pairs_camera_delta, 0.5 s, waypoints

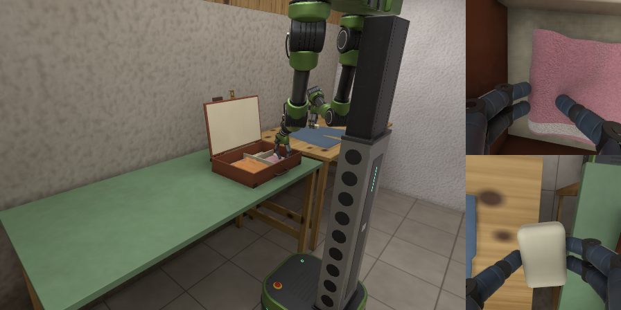R 543 -200 1884, -1 94 35, -54 28 -79, 41, tips 0 -29 145, 12 29 146, -12 29 146. L 308 14 1715, 8 96 25, -73 -12 67, 26, tips 0 22 146, 12 -21 147, -12 -21 147. Base. Camera 665, 2 -94 -35

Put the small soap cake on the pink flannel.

R: position x=+0 y=+0 z=+0 grip=-15 thumb thumb_x=+0 thumb_y=+11 thumb_z=-3 index index_x=+0 index_y=-10 index_z=-3 middle middle_x=+0 middle_y=-11 middle_z=-3 | L: position x=+0 y=-25 z=-11 rotation rx=-0.2 ry=+0.1 rz=-0.3 grip=+1 thumb thumb_x=+0 thumb_y=+1 thumb_z=+0 index index_x=+0 index_y=+0 index_z=+0 middle middle_x=+0 middle_y=-1 middle_z=+0 | base forward=+0 left=+0 turn_left=+0.0
